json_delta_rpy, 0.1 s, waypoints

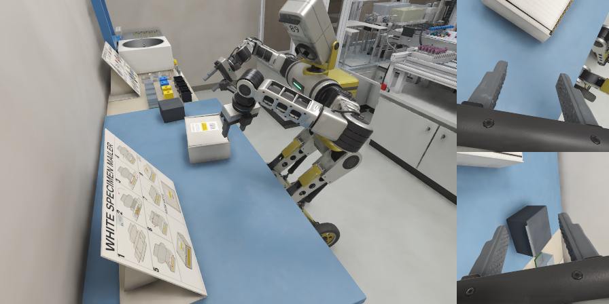R 468 -174 966, 83 20 -53, 51 13 85, 60. L 447 252 961, 14 -39 -91, -94 -34 0, 60. Base. Camera 593 960 1399, -14 -80 -59, -98 19 -3

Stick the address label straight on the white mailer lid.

{"done": true}
